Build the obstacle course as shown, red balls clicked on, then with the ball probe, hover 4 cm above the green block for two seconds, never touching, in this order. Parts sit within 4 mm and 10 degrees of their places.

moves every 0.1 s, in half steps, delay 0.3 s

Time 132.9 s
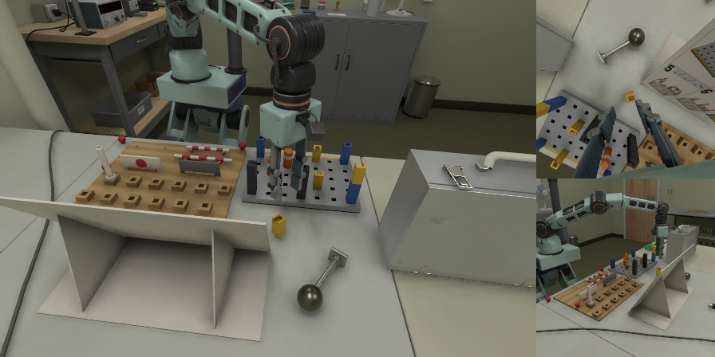C539 R511596362502600500424501435045e455515432

R500520498500500500500
R500512500
R500506500
R500502500
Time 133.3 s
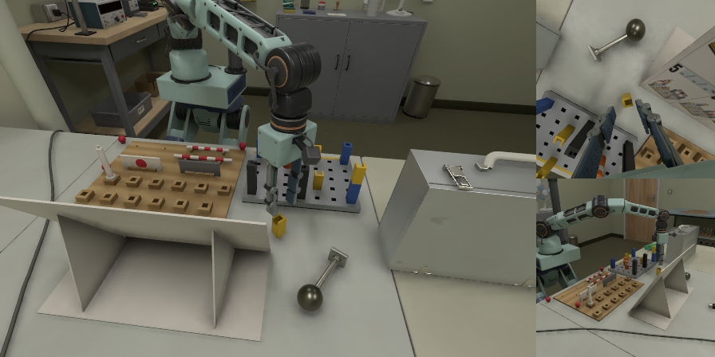C539 R510605362500600500424500435045e456520430

hold
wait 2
R500506498
R498512498500502500500
R496522496500504500500
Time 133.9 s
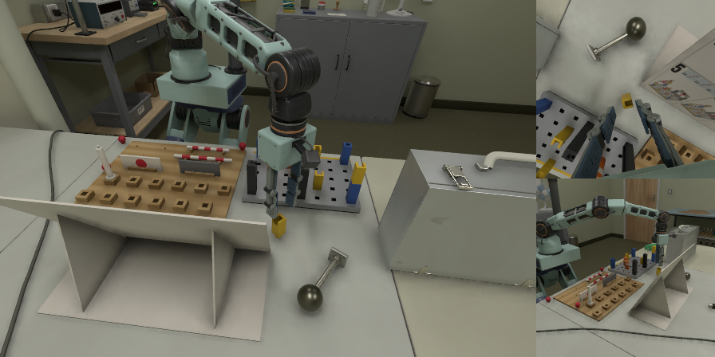C539 R510606362500600500424500435045e456521429

R496530496500506500500e495518492
R498534498e495520490
R500534498
R500530500
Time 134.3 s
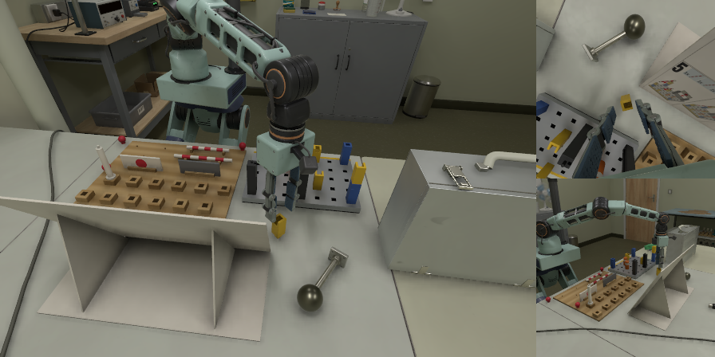C539 R510609361500600500423500436045e456522429

R500526500
R500518500
R500512500
hold
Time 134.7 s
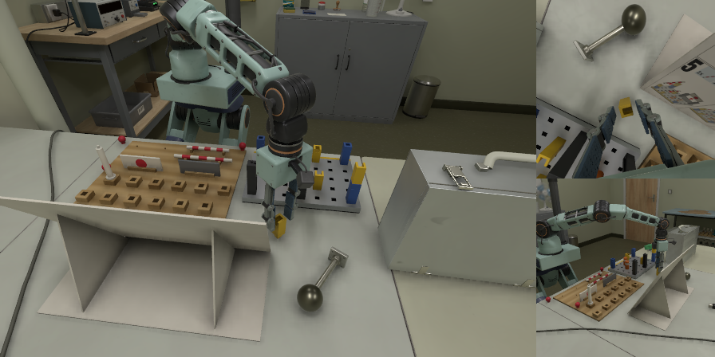C539 R510616361500600500422500437045e455526428

hold
hold
R500500500500500500467
hold
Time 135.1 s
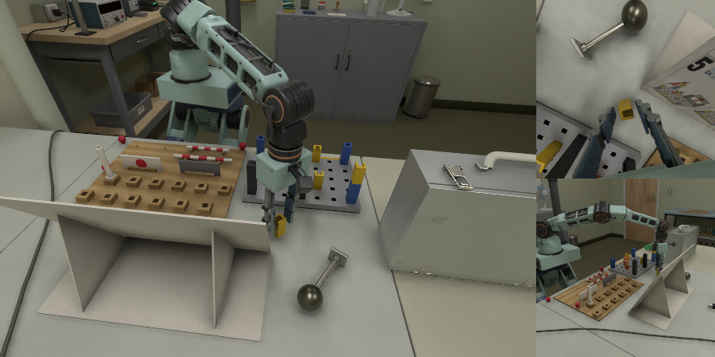C539 R510618361500600500422500437045e455527427

hold
hold
hold
hold
hold
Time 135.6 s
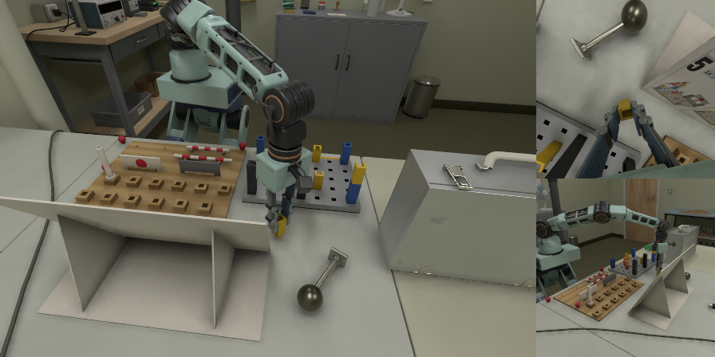C539 R510618361500600500422500437023e455527427

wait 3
R500490500
R500476500
R500456502500498500500
R504440506500494500500
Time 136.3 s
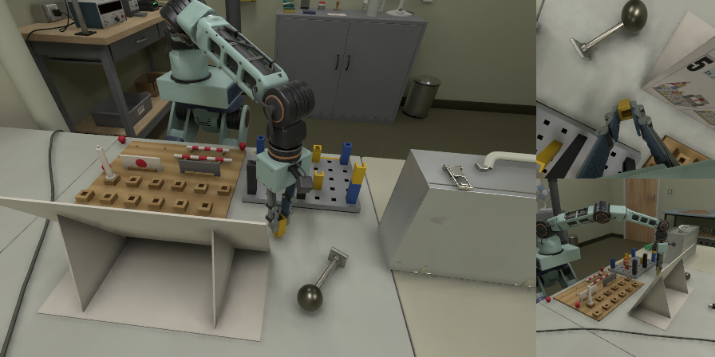C539 R510618361500600500422500437023e455527427

R511424515500490500500
R520414527500484500500
R531416542500480502500
R542428555502480502500
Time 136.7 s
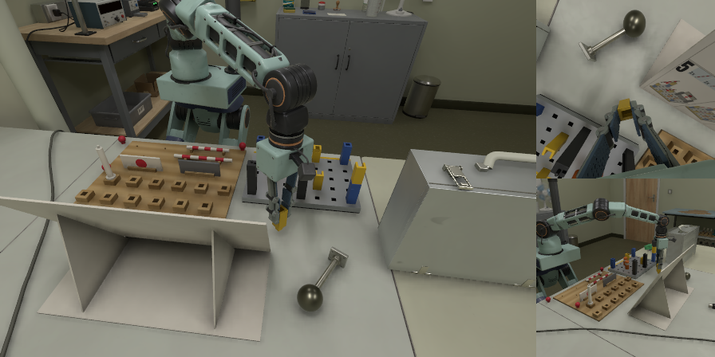C539 R510610361500600500423500436023e455523429

R551444569502478500500
R556458576502476500500
R560470580500474500500e512468523
R562482582500474500500e514474521
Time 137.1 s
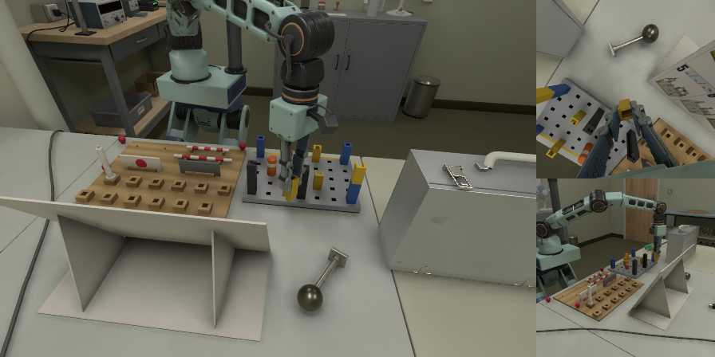C539 R515594368500600499431500427023e456512434

R562490582502474500500e520480521
R564494582502472500500e523486520
R562498582500472500500e525490520
R562502584500474500500e527492520
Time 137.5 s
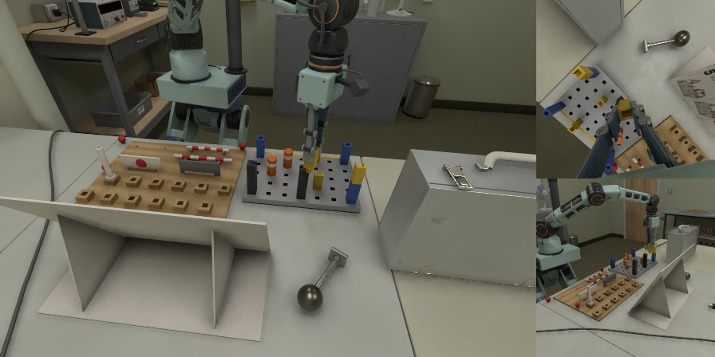C539 R527586385500600499446499416023e459504439

R562502584502476500500
R564502584502476500500
R562504582500478498500
R560508578500482498500
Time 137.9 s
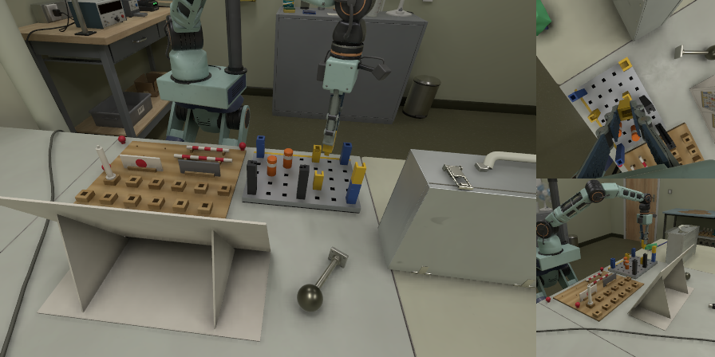C539 R542585405500600499466499406023e464501444

R553510570500484500500
R544514559500488500500
R533518544502492498500
R520524529502494498500
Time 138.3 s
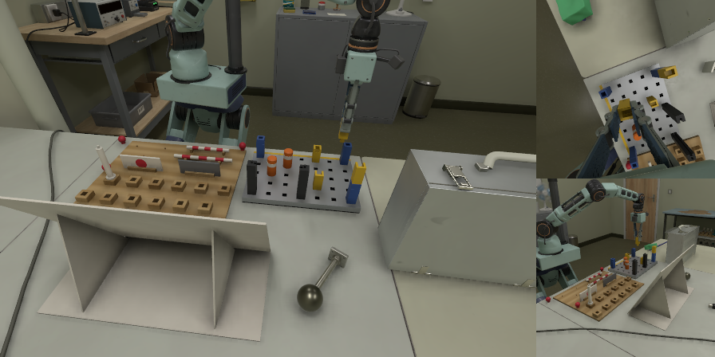C539 R556586422500600500482500402023e472501449

R511524515
R504520506
R500514500
R498508498
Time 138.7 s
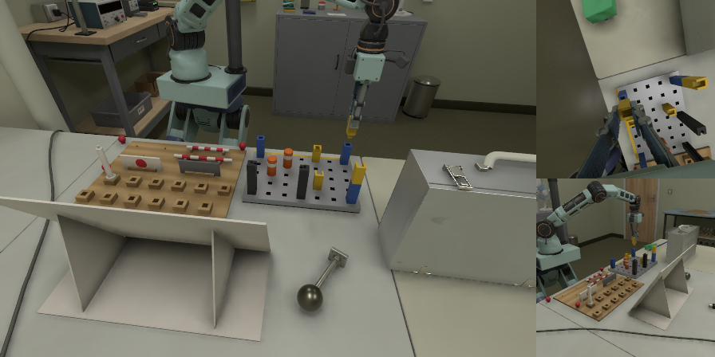C539 R563590432500600500489500401023e478503451

R500504498
hold
hold
hold
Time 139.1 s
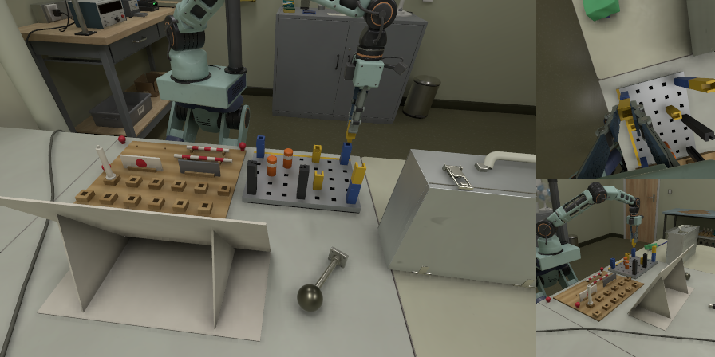C539 R563593433501600500489500401023e479504451

hold
R500504502500500502500
R500508502
R500512502e504512494
R500512500
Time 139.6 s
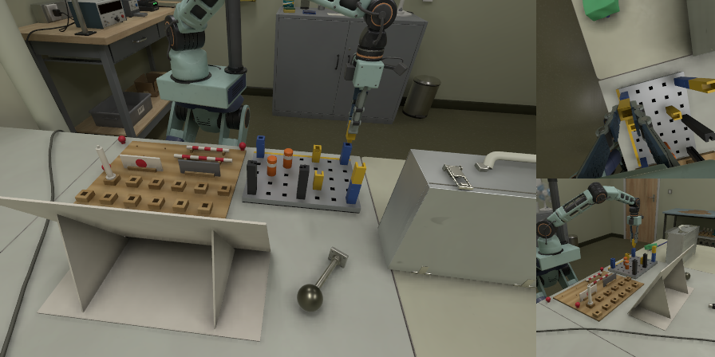C539 R563593433501600500489500401023e479504451

R500512500
R500510500
R500512500
R500512500
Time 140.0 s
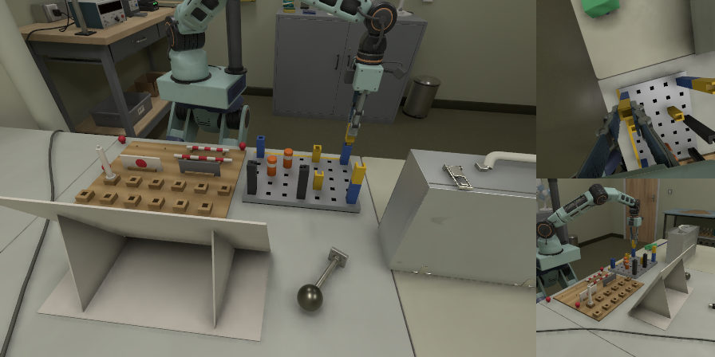C539 R564596433500600500489500401023e479506450

R500512500
R500510500
R500512500
R500512500
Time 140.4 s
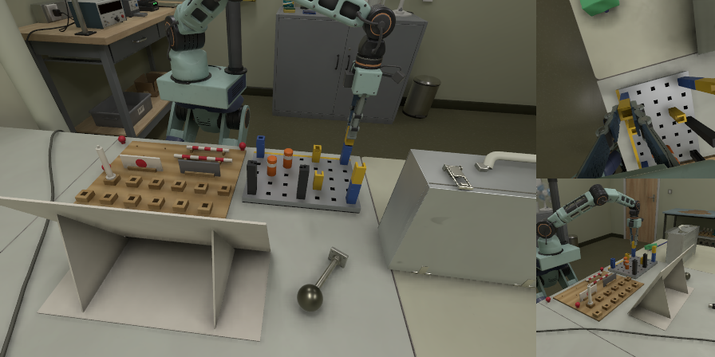C539 R564598433500600500489500401023e480507450

hold
R500500500
hold
hold
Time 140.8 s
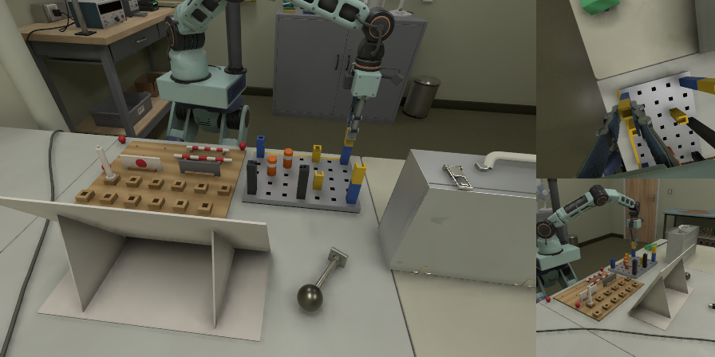C539 R564599434500600501489501401023e480508450

hold
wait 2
R500502498500500502514
R500502498500500502511
R500502500500500500500
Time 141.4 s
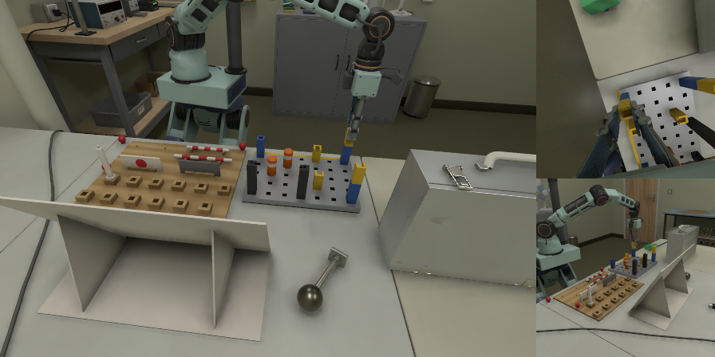C539 R564599434500600500489500401023e480508450

R500498500
R500492500
R500482500
R494468500
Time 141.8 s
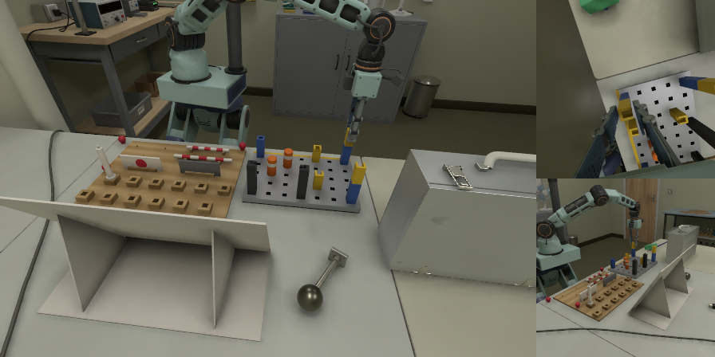C539 R564600433499600500489500401034e480508450

R484452499
R459448493
R427458489
R405472485
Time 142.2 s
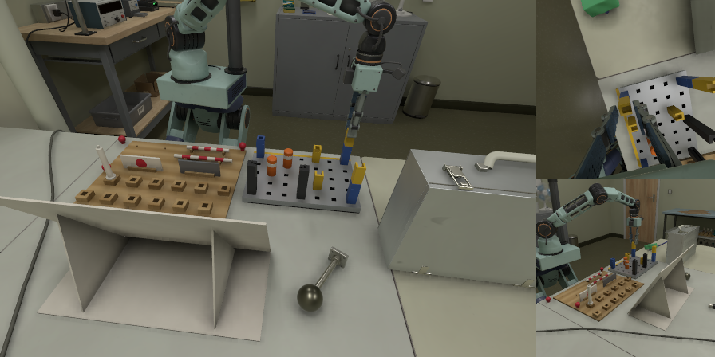C539 R563595433500600500489500401034e479506450

R395482483
R393490484e410454500
R393494484
R393496484
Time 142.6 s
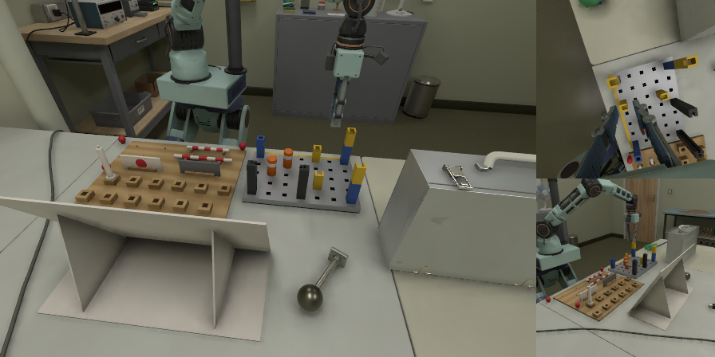C539 R546586431500600500489500401034e466495451

R391498486
R393500485500502502496
R393500484
R393500484502500502495e432474529
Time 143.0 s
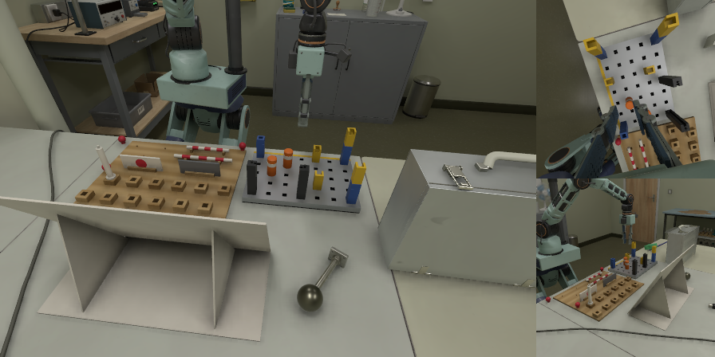C539 R523585427500600500489500401034e447484453

R393500484e434478529
R391502484500500502500e440480536
R393504486
R395508485
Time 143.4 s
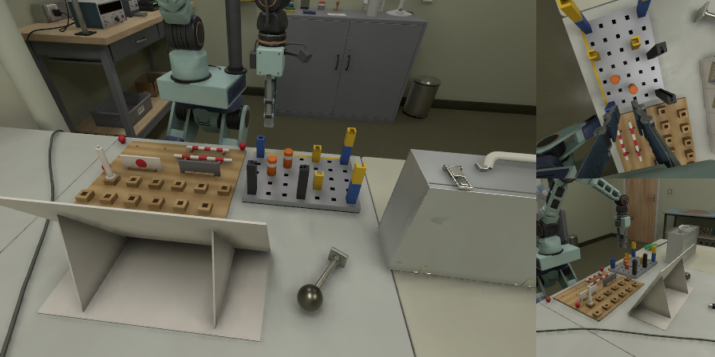C539 R500585424500600500489500401028e431477460

R397514483
R397526483
R401538485
R415550488
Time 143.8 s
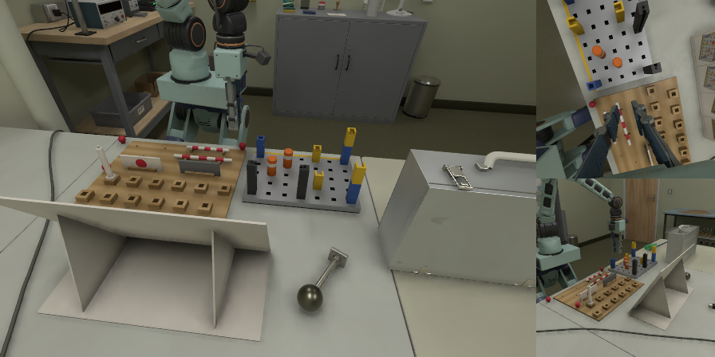C539 R477586421500600500489500401028e419473469

R433558491
R457558493e478520469
R478554498e488520467
R490544499e498516472
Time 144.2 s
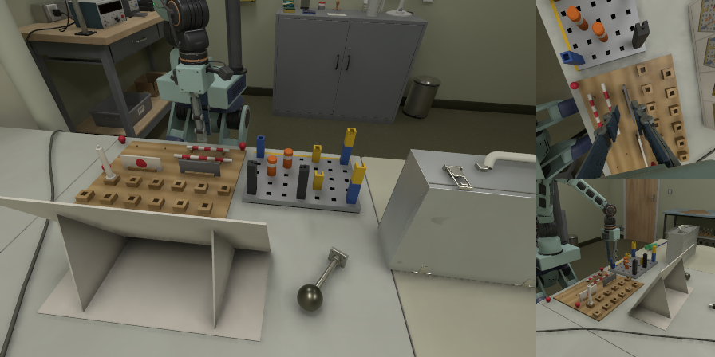C539 R457595417501600500489500401028e411473471

R496532498e503512480
R498520500e503508488
R500512500e502506494
R500506500e502502496
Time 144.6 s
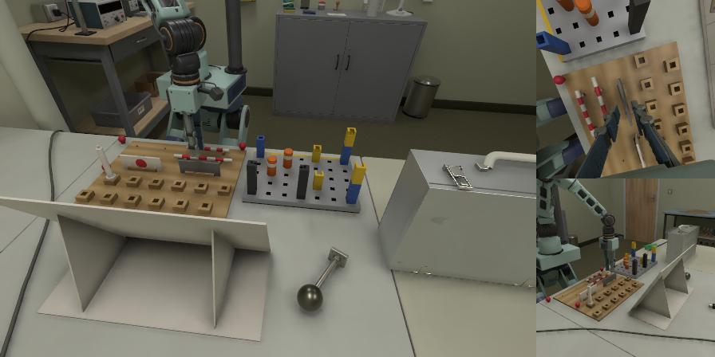C539 R452605417500600500489500401028e407477465

Re502500498
hold
hold
R500508502
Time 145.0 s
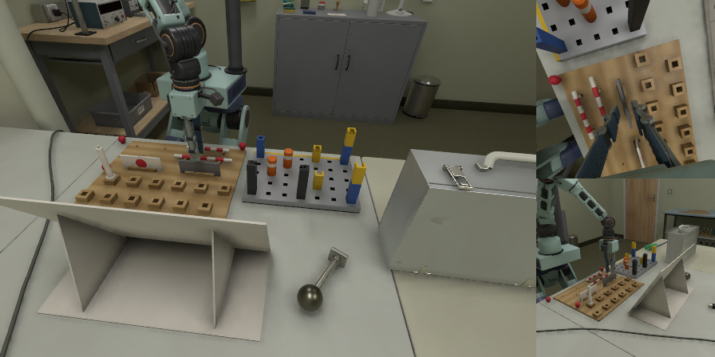C539 R452609417500600500489500401028e408478463

R500516502
R498526502
R498534502
R500536502
R500532500
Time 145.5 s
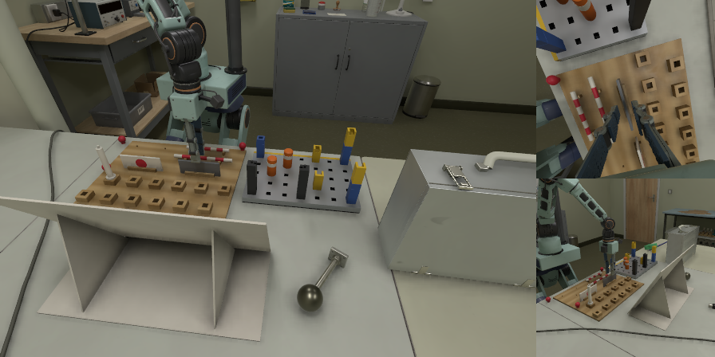C539 R452611417500600500489500401028e408479462

R500522500
R500514500
hold
R500502500
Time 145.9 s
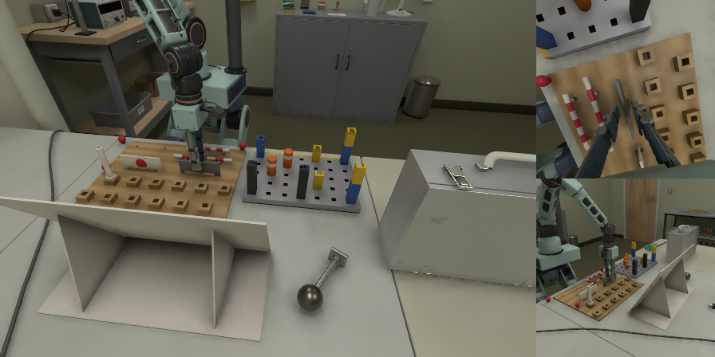C539 R452618417500600500489500401028e409482457

hold
R500500500500500500472
hold
hold
hold
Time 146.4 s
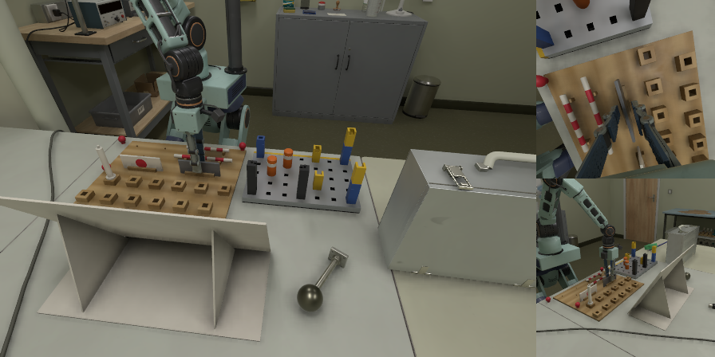C539 R452620417500600500489500401028e409483456

hold
hold
hold
hold
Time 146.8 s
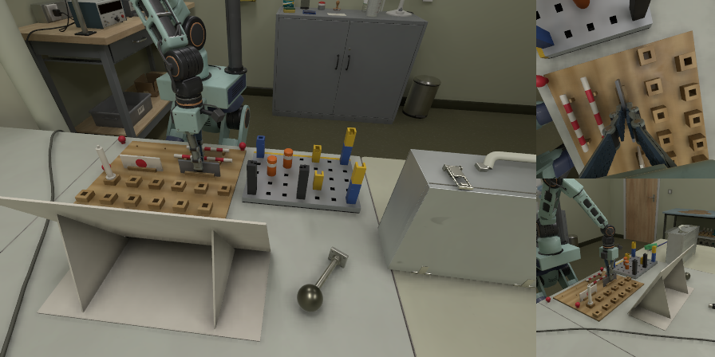C539 R452620417500600500489500401005e409483456

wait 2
R500488500
R500474500
R500454500
R504436500
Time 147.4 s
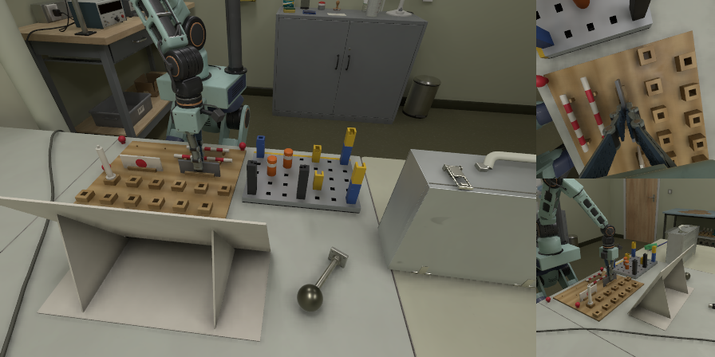C539 R452620417500600500489500401004e409483456

R514416495e495470548
R525406490e501474546
R543410483e514482527
R564420473500498500500e522492502
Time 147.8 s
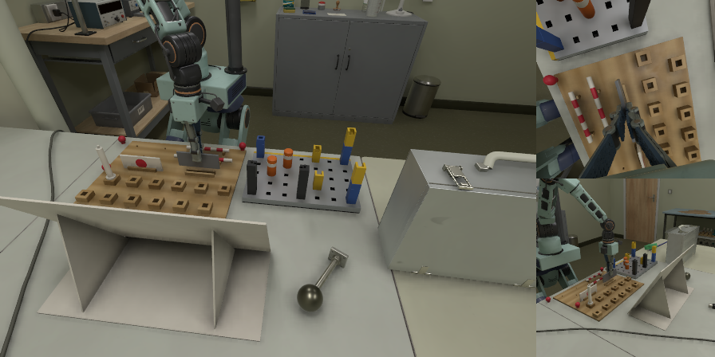C539 R452610417500600499489499401004e409478462

R582440466
R594460463
R601478459
R603490459
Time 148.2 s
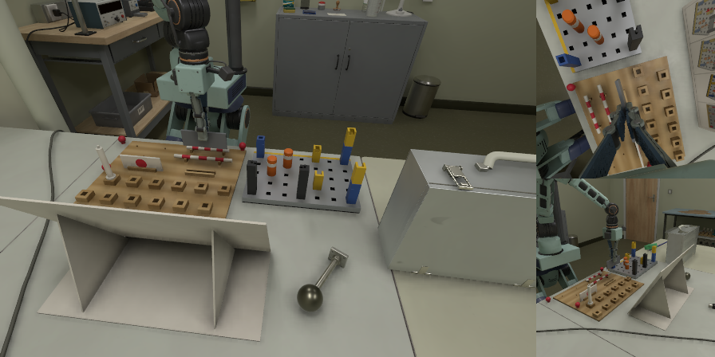C539 R461591414500600499489499401004e411474469

R603498459
R599500459
R590500464
R582500468498498498500
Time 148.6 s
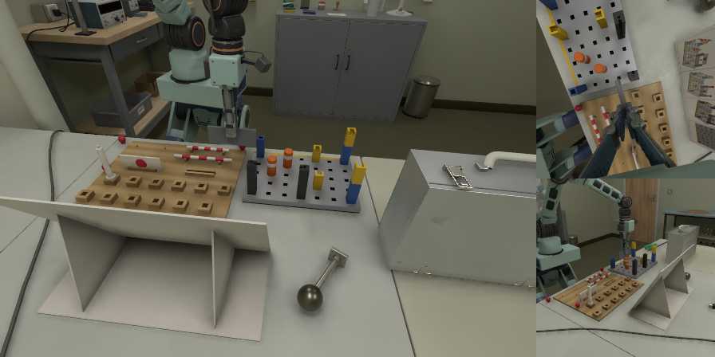C539 R482585405499600500490500401004e421480457

R564500473e542536467
R549502481
R527510488
R510518495
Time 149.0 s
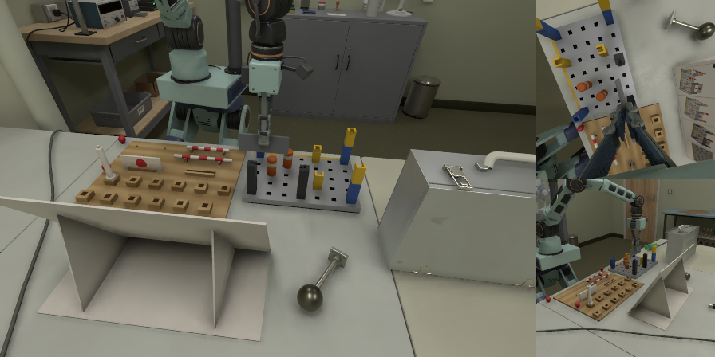C539 R502585397499600500490500400004e434489446

R500516498
R498510500
hold
R500502500
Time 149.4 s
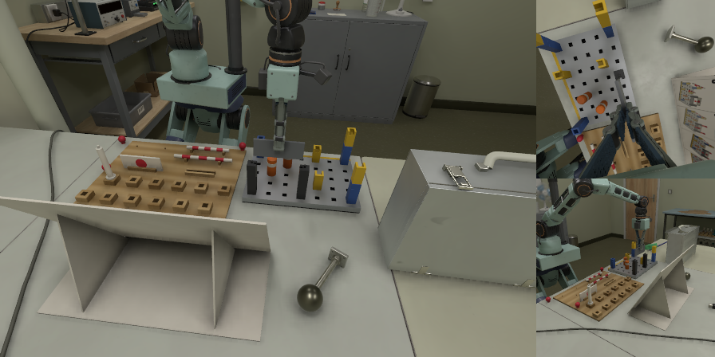C539 R509587395499600500490500400004e439493442

hold
hold
hold
R502500500
R504504498502502500500
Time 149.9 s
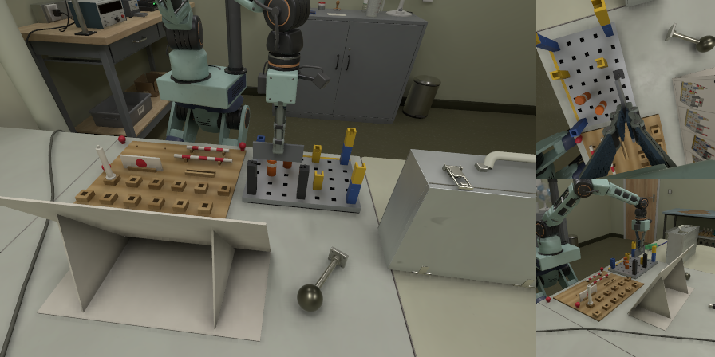C539 R508589395500600499490499400004e438493442

R504508498504502500500
R502510498
R500510498
R500512500
R500512500
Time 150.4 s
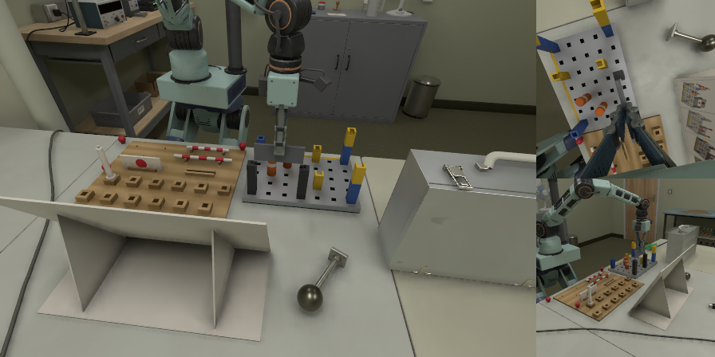C539 R509590394500600501490501401004e439495441

R500512500
R500512500
R500512500
R498508500
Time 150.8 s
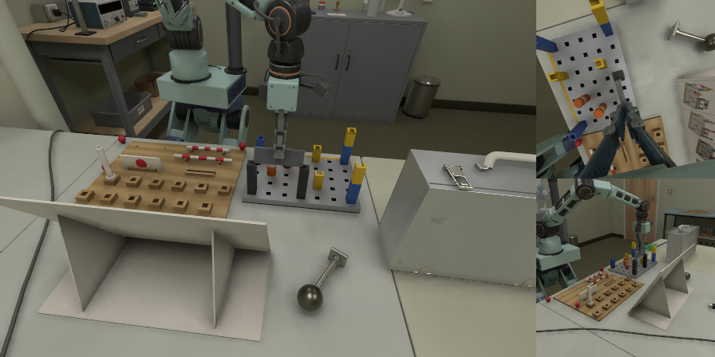C539 R509592394500600501490501401004e439496440

hold
hold
hold
R502506500
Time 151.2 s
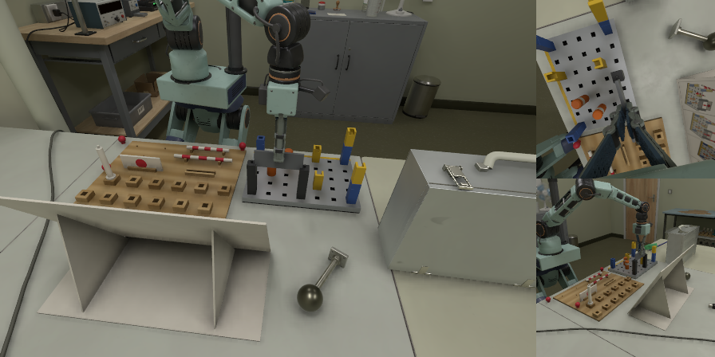C539 R509594394500600501490501401004e440497440

R502514500
R500524500
R500528502
R500532502
R500534500
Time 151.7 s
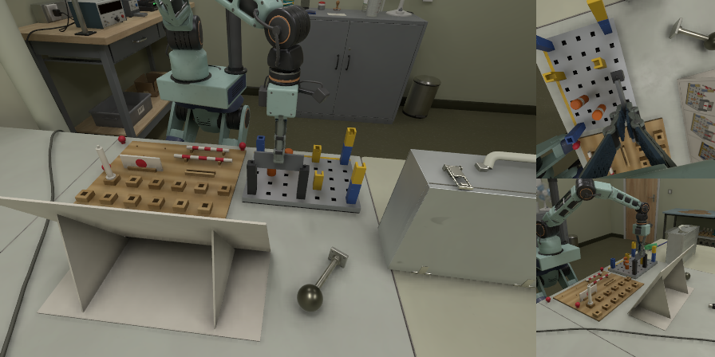C539 R509596394500600501490501401004e440497439

R500534500
R500534500
R500534500
R500534500
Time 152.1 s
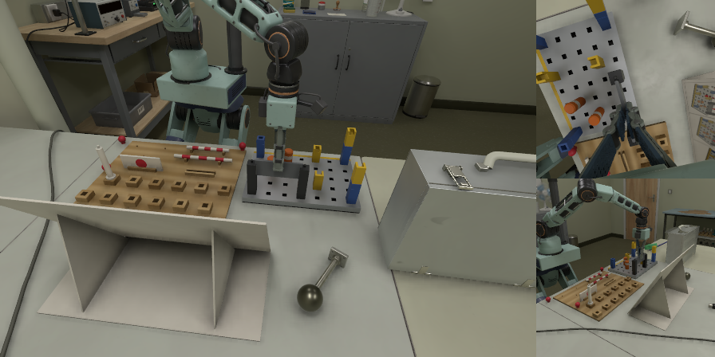C539 R509603394500600501490501401004e440499438

R500530500
R500526502
R500520502
R500518500
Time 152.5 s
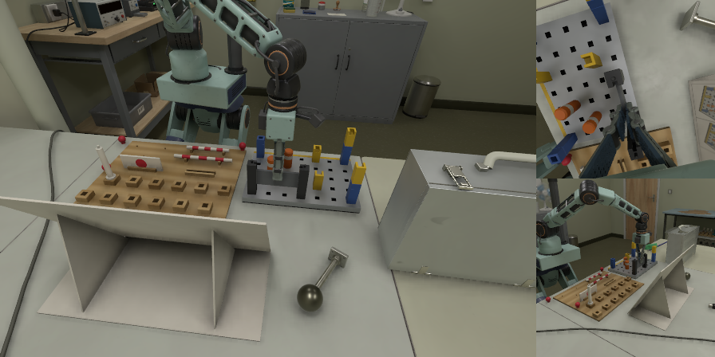C539 R509609394500600501490501401004e442502436

R500514500
R500508500
R500504500
hold
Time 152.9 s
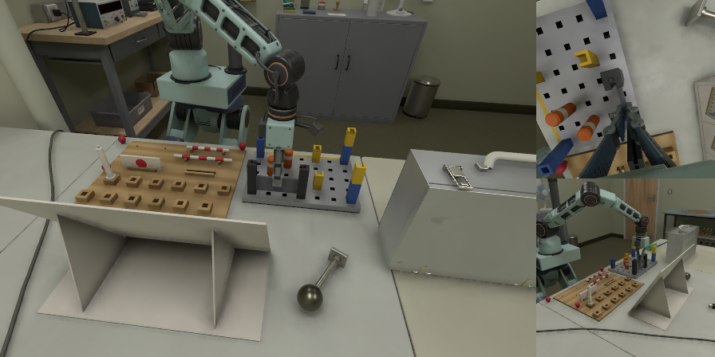C539 R509615394500600501490501401004e442504435

hold
R500500500500500500514
R500500502500500500510
Re494504496
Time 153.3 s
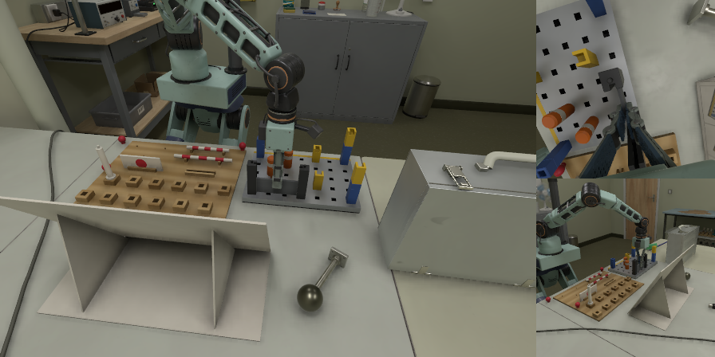C539 R509616394500600501490501401004e443505434

R500500500
R500500498
R500490500
R500478500
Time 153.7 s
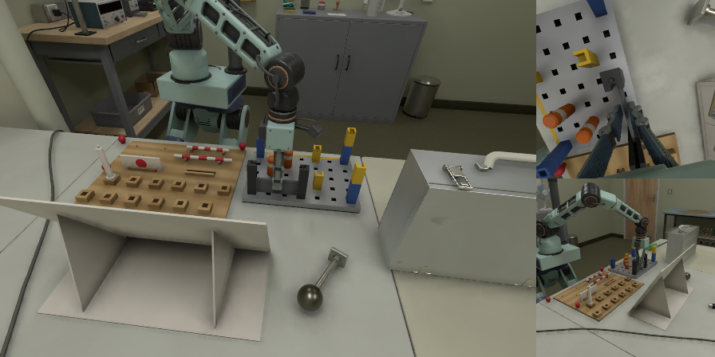C539 R509616394500600501490501401016e442505434

R500460500
R500448500
R500436500
R500436500
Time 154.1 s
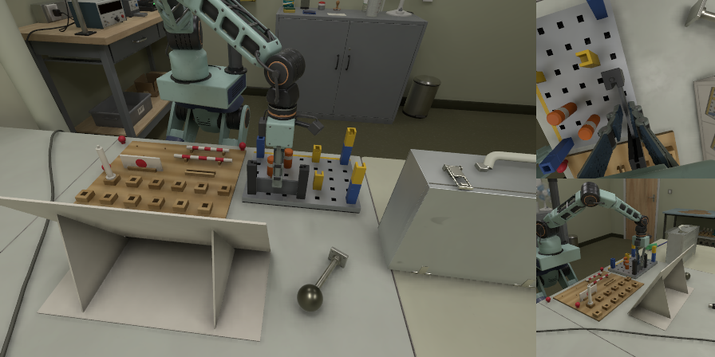C539 R509613394500600501490501401016e442504434

R500444500
R500456500
R500470500
R500480500
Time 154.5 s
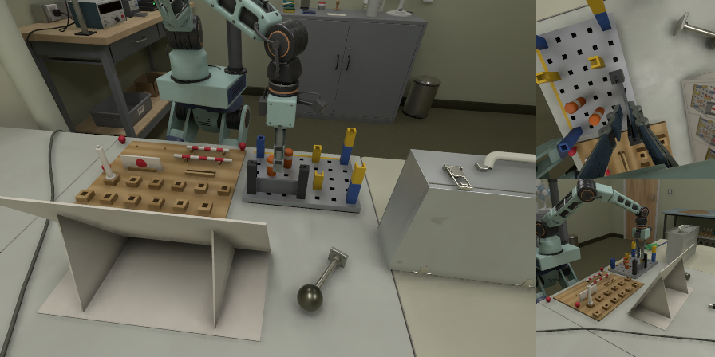C539 R509600394500600501490501401016e440499438

hold
R500498500
hold
hold
